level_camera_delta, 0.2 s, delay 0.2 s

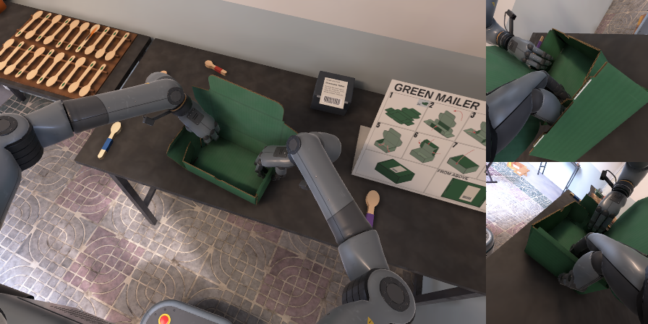R 80 845 408, -4 100 -2, -92 -3 38, 13, tips 16 31 124, 25 61 124, 6 61 125, -14 58 120. L -114 834 534, 9 96 25, -83 -7 56, 0, tips 17 -39 123, 24 -54 124, 6 -53 124, -13 -51 121. Base. Camera 1659, 0 88 47, 100 0 0

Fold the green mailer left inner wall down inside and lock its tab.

R500500500500500500498t500502500i500498500m500499500r500501500 L499503499503500498500t502481493i499512495m500504498r500502499 B500500500
